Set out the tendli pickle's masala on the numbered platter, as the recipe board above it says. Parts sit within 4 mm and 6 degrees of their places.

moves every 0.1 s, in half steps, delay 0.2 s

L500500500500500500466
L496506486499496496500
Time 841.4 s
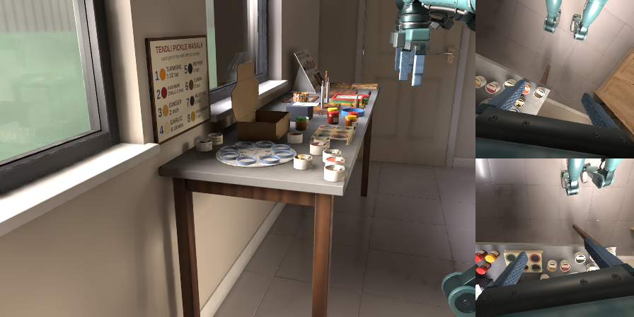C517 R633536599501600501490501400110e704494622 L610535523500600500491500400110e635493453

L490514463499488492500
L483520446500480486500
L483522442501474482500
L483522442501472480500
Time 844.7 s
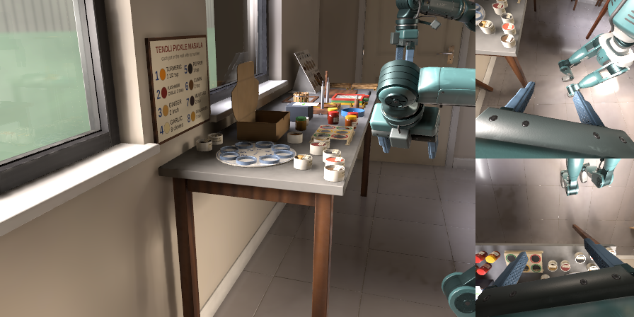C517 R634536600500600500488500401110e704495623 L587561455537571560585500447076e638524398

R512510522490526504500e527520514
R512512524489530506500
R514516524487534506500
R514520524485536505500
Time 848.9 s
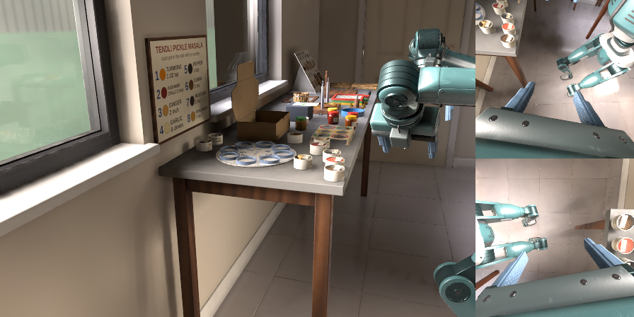C517 R628564537497597474400500510110e659522619 L587561455537571560585500447076e638524398

B522485483
B529480477
B535476472
B540472468
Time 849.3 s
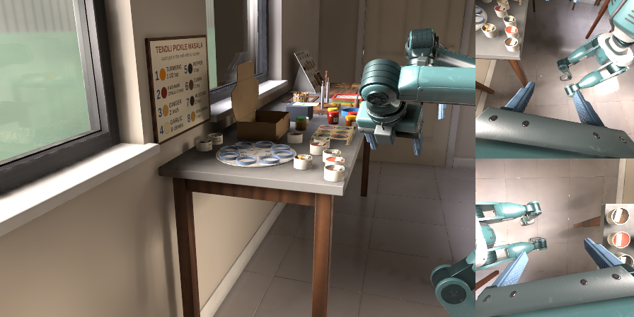C517 R624563544496597474401499513110e657522625 L581561463539571559583500445076e630524404

B545468464
B548465461
B551463459
B553461457
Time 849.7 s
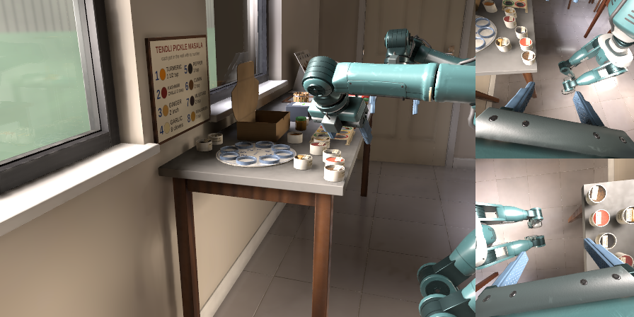C517 R613564565494597475402500522110e653522643 L562561489544571555578500437076e605524426

R500500500 B555460455
B556460455
B555460455
B553461457
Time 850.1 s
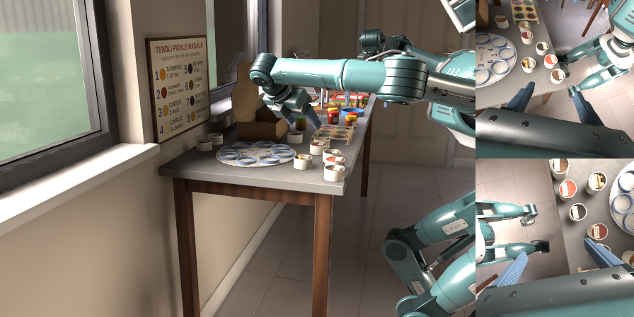C517 R601564597491597476406500534110e651522669 L541561527551571549569500428076e576524460

B550464459
B547466462
B543469465
B538473469
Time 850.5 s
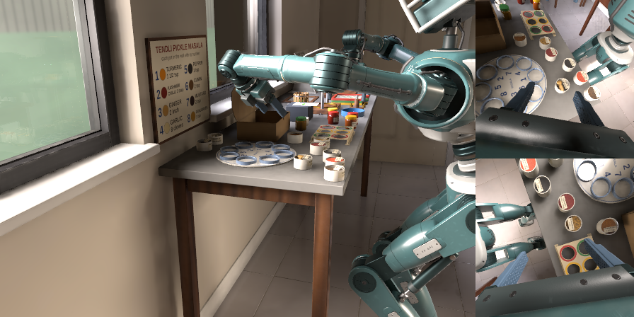C517 R594564626488597477411500545110e653522695 L527561564556571543560500420076e551524497

B533477474
B527482479
B520487484
B512492490
